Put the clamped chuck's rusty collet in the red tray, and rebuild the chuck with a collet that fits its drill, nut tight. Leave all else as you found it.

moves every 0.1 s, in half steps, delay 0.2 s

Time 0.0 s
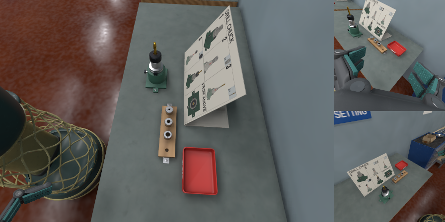C563 R448600240571552548553506415112e321546133

hold
B500500505
B500500518
R502500503 B500500535
B500500549
B500500559
R500500504 B500500564
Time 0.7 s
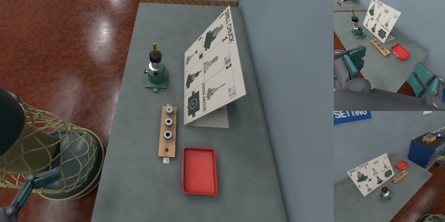C563 R454600254566552554561506421112e338545136

B500500565
B500500561
B500500550
B500500535
R498498497 B500500518
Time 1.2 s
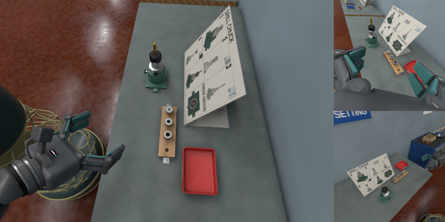C563 R463600289552552568577506436112e377545147

hold
R498498497
hold
hold
R508498526500506507500
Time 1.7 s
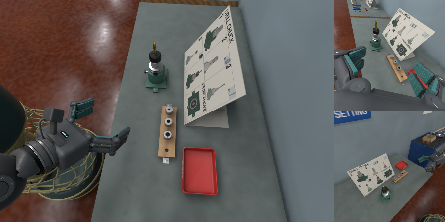C563 R464600293550552569579506439112e382546149

R515496551502512515500
R522494575501516522500
R524494586501520527500
R524492590503522526500
R526494586503522526500
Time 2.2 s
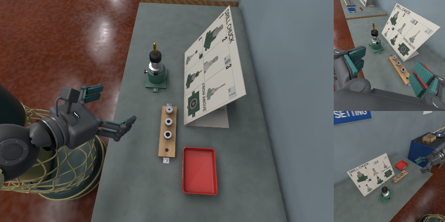C563 R468599307549560564569518430112e395530165

R528492585503524526500
R526492589502524524500
R525492592502524524500
R527492591502526524500
R526494586501526522500
